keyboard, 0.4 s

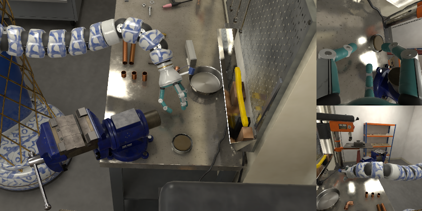R 145 1207 876, 36 61 -70, -63 -39 -67, 61, tips 0 -39 146, 33 19 146, -33 19 146. Camera 1286, 4 81 59, 100 -5 0

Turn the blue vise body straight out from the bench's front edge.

> a58 r12 w9 i1 q1 j1 x30 thumb 0 10 2 index -5 -2 3 middle 5 -3 3
